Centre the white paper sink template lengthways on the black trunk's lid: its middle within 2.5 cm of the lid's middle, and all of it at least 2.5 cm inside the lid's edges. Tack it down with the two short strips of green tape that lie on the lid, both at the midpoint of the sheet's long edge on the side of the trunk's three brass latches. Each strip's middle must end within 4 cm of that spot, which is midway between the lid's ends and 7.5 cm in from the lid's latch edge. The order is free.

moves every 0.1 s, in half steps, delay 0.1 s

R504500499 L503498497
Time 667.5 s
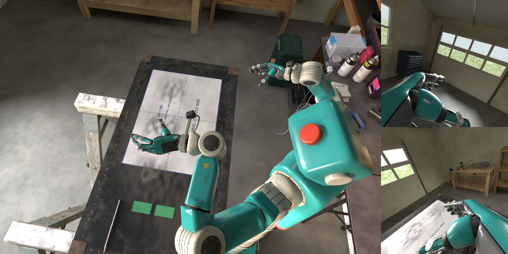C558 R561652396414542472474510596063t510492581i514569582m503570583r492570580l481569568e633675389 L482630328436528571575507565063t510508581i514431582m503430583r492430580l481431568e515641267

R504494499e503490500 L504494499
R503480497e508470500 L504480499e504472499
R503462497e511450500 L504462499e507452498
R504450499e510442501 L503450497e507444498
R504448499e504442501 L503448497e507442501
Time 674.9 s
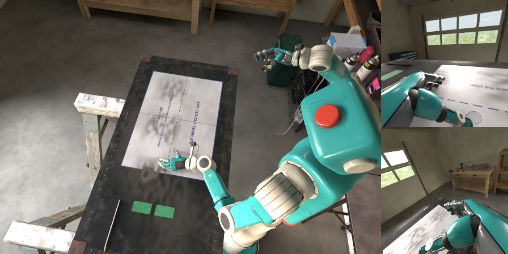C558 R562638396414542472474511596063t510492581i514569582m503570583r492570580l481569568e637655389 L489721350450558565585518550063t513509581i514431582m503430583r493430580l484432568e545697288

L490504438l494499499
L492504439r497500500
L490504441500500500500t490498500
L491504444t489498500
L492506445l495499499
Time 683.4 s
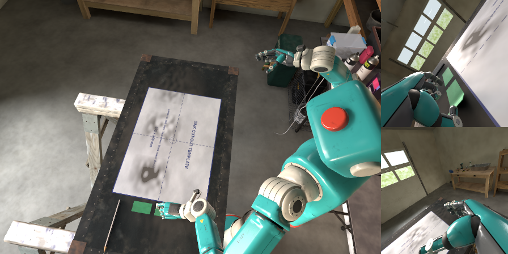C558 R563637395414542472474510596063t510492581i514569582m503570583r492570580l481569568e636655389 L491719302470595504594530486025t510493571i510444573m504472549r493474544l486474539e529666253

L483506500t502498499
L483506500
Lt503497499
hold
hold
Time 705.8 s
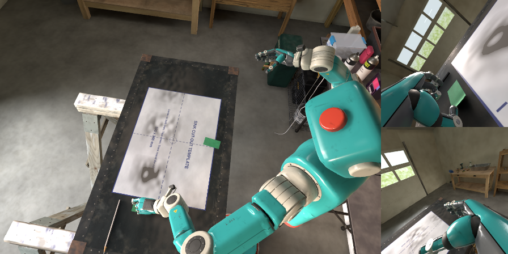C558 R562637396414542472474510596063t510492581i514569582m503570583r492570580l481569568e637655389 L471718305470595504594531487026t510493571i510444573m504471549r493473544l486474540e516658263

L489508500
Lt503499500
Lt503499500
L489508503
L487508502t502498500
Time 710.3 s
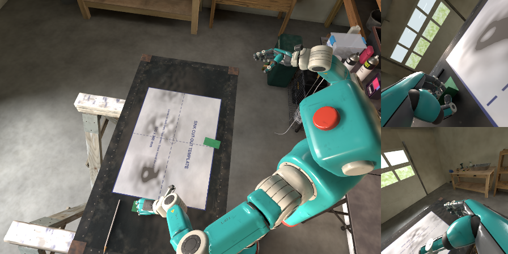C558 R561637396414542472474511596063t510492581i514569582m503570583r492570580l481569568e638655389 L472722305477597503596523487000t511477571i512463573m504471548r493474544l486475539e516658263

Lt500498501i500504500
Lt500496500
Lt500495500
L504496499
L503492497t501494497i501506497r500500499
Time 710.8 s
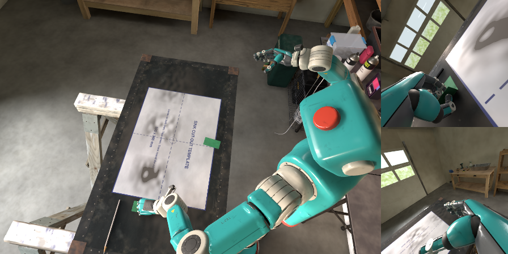C558 R561637396414542472474511596063t510492581i514569582m503570583r492570580l481569568e638655389 L472722305477597503596523486000t511475573i512466573m504471549r494474544l486475540e516658263

L503486497500500506500t503484488i504515487m500500498r500500498l500500499
L504480499502500513500t505477478i506521476l501500498
L508472497503500517500t506476475i506521472m500500498r500500498
L513462496503500520500t506475475m500500498r500500498l501500498
L517454497503500525500i507522471m500500498
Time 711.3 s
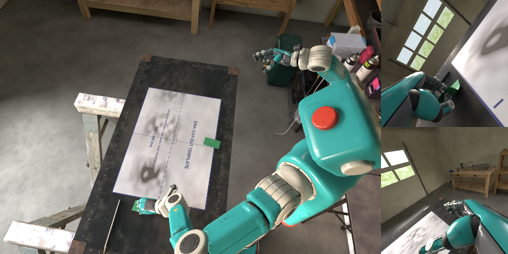C558 R561637396414542472474511596063t510492581i514569582m503570583r492570580l481569568e638655389 L472716304466594505593534487000t511473572i513466573m504471546r494474541l487475538e514653263

L520452497503500525500t506477476m500500498r500500498l500500498
L513468498503500517500t506478477m500500498
L506488500
Lm500500498r500500498l500500498
hold
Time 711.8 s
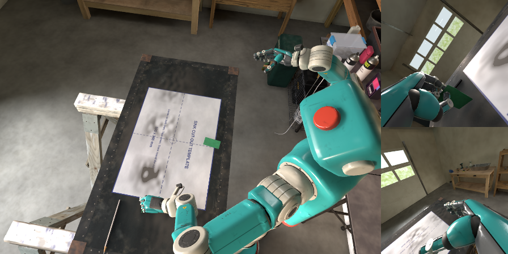C558 R561637396414542472474511596063t510492581i514569582m503570583r492570580l481569568e638655389 L474709304455589506588545488000t511471572i512465573m504471544r494474540l486475536e513648263

L508496500500500503500
L536486518500498508500
L564478537502496516500
L577478552503496520500e521582498
L577484561502496521500e530606512
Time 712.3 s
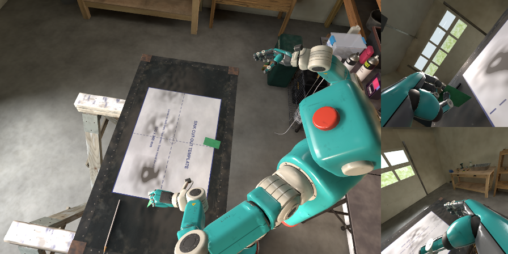C558 R561637396414542472474511596063t510492581i514569582m503570583r492570580l481569568e638655389 L483706310448585506585552490000t510471572i512464573m504471543r494474538l486475534e515653262

L572490567502496521500
L571494568502496521500
L569496569503496520500
L569496572502498518500t508480479i508525470m500499499r499499499l500499500e562594568
L569498572502498510500e578584569
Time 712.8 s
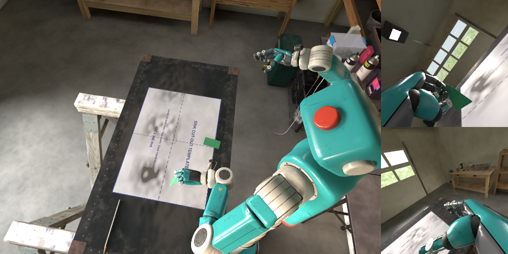C558 R561638396414542472474511596063t510492581i514569582m503570583r492570580l481569568e638655389 L503704330432573505573568494000t510470571i512464573m504471542r494474538l486474534e528686275

L566500570501498499500e585568571
L565502568501500490500e586550572
L563504570500500483500e583536575
L562508571498500479500e569520578
L561514570498502479500
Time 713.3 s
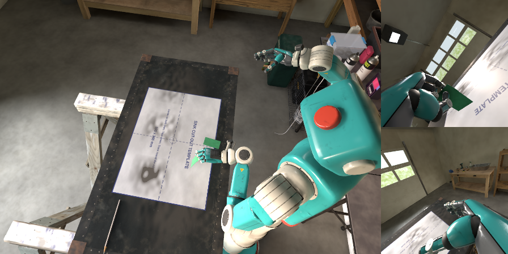C558 R562637396414542472474511596063t510492581i514569582m503570583r492570580l481569568e638655389 L520705349439579504579561495000t510470571i512464573m504470542r493473537l486474534e550698294

L555526564500502480500
L546538553501500479500e528492557
L533542529500500475500e513494535
L519540507499500472500e502498513
L511538494498500468500t507480481i508525469r500499500l500499500e499500501
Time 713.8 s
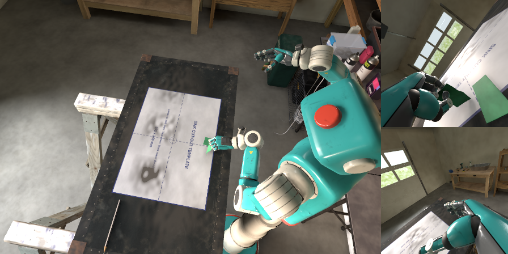C558 R562638396414542472474511596063t510492581i514569582m503570583r492570580l481569568e638655389 L532715361457590503590543494000t511470571i512464573m504470541r493473537l486474534e557698306

L511532491498500465500e496498501
L514526494498500462500e492498503
L513520496498500462500t505484487i506522478
L504512496498500465500t502494496i502510494
L496506496499500466500t500501500i500499500
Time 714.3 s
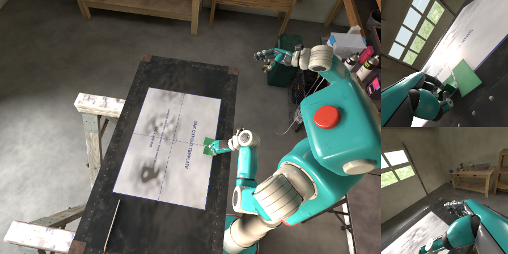C558 R562637396414542472474511596063t510492581i514569582m503570583r492570580l481569568e638655389 L535722360489599501599511493000t511471571i512465573m504470541r493472537l486473534e556697306

L491502497499500469500t500503500i500496500
L491502497498500470500t500500499i500498500
L494504497498500473500t500502500i500497500
L496506499498500479500t500507500i499494500m500500501r500501501e485496510
L499506499498500487500t500516502i499490500m500501503r500501503l500500501
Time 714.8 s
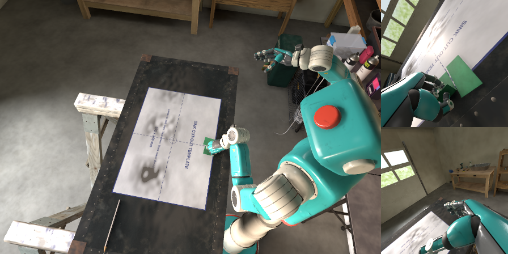C558 R562637396414542472474511596063t510492581i514569582m503570583r492570580l481569568e638655389 L534723361515599499599485493000t511473570i512460573m504470541r493472537l486473534e554697307

Lt501514502i499496500l501502502
L506502497t500513501i499492500m500501507l500501502
L510502496501500504500t499505500i499495500m500500505r500500501l501502502
L513504496500500506500t499506500i499491500m500501507r500500501l500500503
L513506496500500506500t499503500i499495500m499500507r500500501
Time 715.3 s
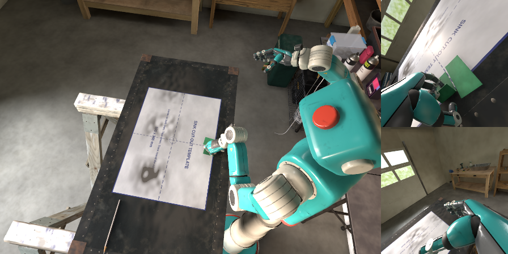C558 R561637396414542472474511596063t510492581i514569582m503570583r492570580l481569568e638655389 L534722361515599499599485493020t510490572i510449573m504470546r493473541l486475537e554697308

L513506496t500506500i500493500r500500501
L510502496t500504500m500501502r500500501l500500501
L507498496t500506501i500493501m500501498r500500501
L506498497i500493502r500500501
L506498497t500506502i499492503r500500501
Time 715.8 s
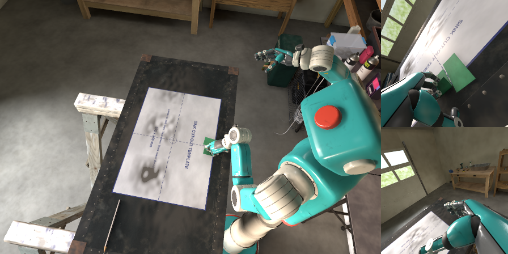C558 R562637396414542472474511596063t510492581i514569582m503570583r492570580l481569568e638655389 L537723361514599499599486493030t510496573i510441573m504471551r493473542l486474539e555697307

L507498496i500492503m500500499r500500501
L507498496t500506503i500489504
L504498496t500504503e490498502
L501500496e483498500
L499502496i501494501e486498500
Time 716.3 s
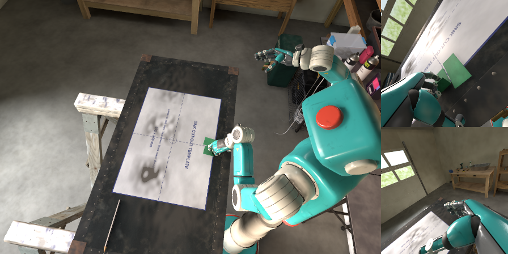C558 R562637396414542472474511596063t510492581i514569582m503570583r492570580l481569568e637655389 L539721361513599499599487493041t510504576i510434578m504472549r493473543l486474539e555697307

L497492494
L496484496500502500500t500497498i500502498
L489486495500508506500t500496496i500506497
L481494493502514513500t500495496i500507497
L481500493503510517500t500496497i500505496
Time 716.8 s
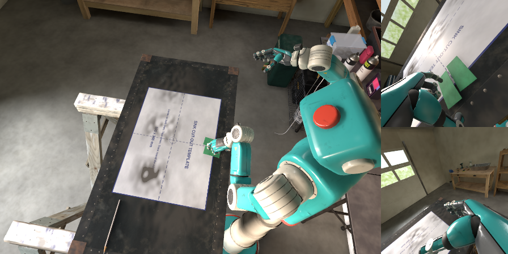C558 R561638396414542472474511596063t510492581i514569582m503570583r492570580l481569568e637655389 L536719361510599499599490489037t510501575i510435576m504472549r493473543l486474539e552697307

L487502496502504516500t500497498i500505497
Lt500497500i500504500
L496500499t500486499i501515499m500500498r500500499l500500499
L497500497501500501500t500494500i500507499m500500499r500501500l501500500
Lt501486497i502515494m500500498r500500499l500500499
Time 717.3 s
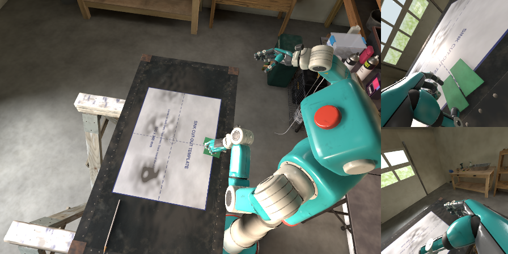C558 R562638396414542472474511596063t510492581i514569582m503570583r492570580l481569568e638655389 L534720361502600500599498486019t510489573i511449574m504472548r493473543l486474539e550697305

Lt500507499i499492499m500500501r500500501l500500501
Lt500508500
hold
L499500496
L497500494
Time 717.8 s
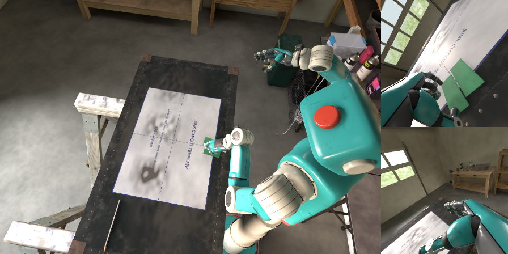C558 R562637396414542472474511596063t510492581i514569582m503570583r492570580l481569568e638655389 L534720360501600500599499486029t510496572i510442573m504472549r493473543l486474540e550697305

hold
hold
L494502497t500498500i500503500
L490504499500500503500t500495500i501505500
L490506499t501485498i502515497m500500498r500500499l501500498
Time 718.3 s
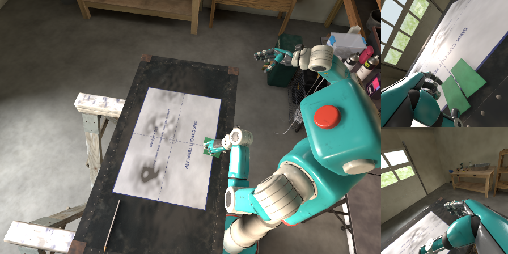C558 R562637396414542472474511596063t510492581i514569582m503570583r492570580l481569568e638655389 L533720360501600500599499486028t510495572i510443573m504472549r493473543l486474540e550697305

L494508497t500495500i500504500m501500500r500501500l501500500
L497508497t501486497i502514496m500500499r500500499l500500499
L499508496t499505501i499495502m500500501r500500501l500500501
L500510497i499495501
L501510496
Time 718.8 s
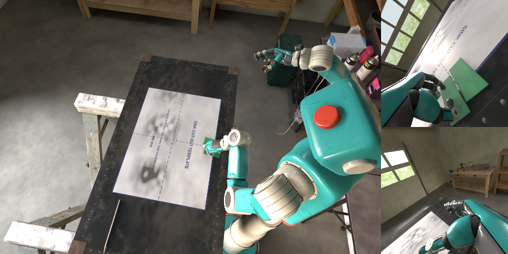C558 R562637396414542472474511596063t510492581i514569582m503570583r492570580l481569568e638655389 L532723361500600500599500486016t510487572i511451573m504472549r493474543l486474539e549697305

L501510496t500504500
L499510496
L499508496
L499508496500500500500
Li500499502
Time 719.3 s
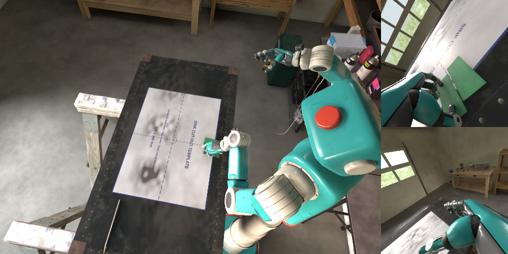C558 R562637396414542472474511596063t510492581i514569582m503570583r492570580l481569568e638655389 L532724361500600500599500486021t510490571i510448572m504471549r493473544l486474540e550697304

Lt501501501
Lt501502501i500498502
hold
L500504497i499498502
L500492497i499497502
L501476496500500503500t500506501i499491502
L504462493502500516500t500511505i500482506
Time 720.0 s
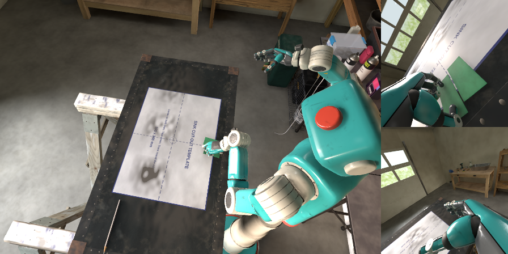C558 R561638396414542472474511596063t510492581i514569582m503570583r492570580l481569568e637655389 L532723361500600500599500486023t511492572i510446574m504471549r493473544l486474540e549697305

L507456490505500530500t500515507i501487506
L507458484506500537500t500511506i501491504
L508460480506500537500
L509462476506500537500t500502501
L509464473506500537500
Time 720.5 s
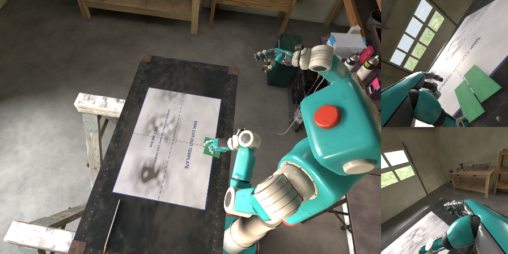C558 R562637396414542472474511596063t510492581i514569582m503570583r492570580l481569568e638655389 L533712358472596504595528487046t510507579i510430580m504471549r493473544l486474540e549697303

L509468470503500537500e505504483
L509472467503500537500e514506477
L512474464506500537500e518506470
L512476462506500537500e518506467
L511478460505500538500e516504466
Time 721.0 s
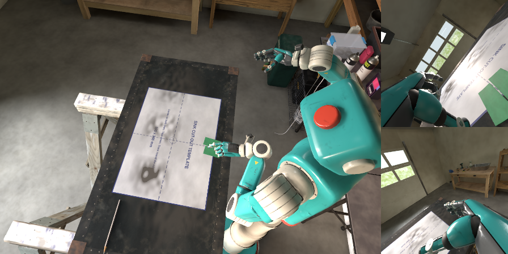C558 R562637396414542472474511596063t510492581i514569582m503570583r492570580l481569568e638655389 L535704350442581509580559489047t510507580i510430580m504471549r493473544l486474540e552699295

L511482463505500535500e514502469
L507488476503500523500e508500480
hold
hold
hold
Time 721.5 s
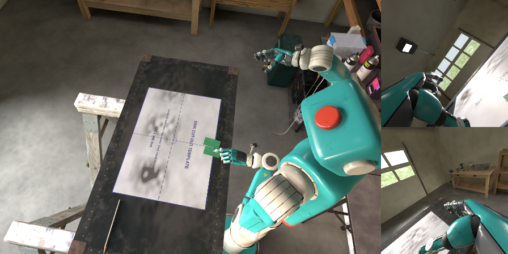C558 R562637396414542472474511596063t510492581i514569582m503570583r492570580l481569568e638655389 L536700345426567511566574490047t510507580i510430580m504471549r493473544l486474540e554699290

hold
hold
hold
hold
hold
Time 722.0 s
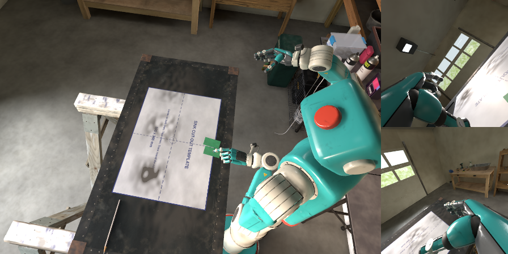C558 R562637396414542472474511596063t510492581i514569582m503570583r492570580l481569568e638655389 L536700345426567511566574490047t510507580i510430580m504471549r493473544l486474540e554699290

hold
hold
hold
hold
hold
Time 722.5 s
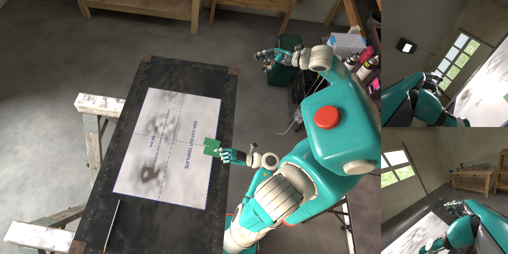C558 R562637396414542472474511596063t510492581i514569582m503570583r492570580l481569568e638655389 L536700345426567511566574490047t510507580i510430580m504471549r493473544l486474540e554699290

done
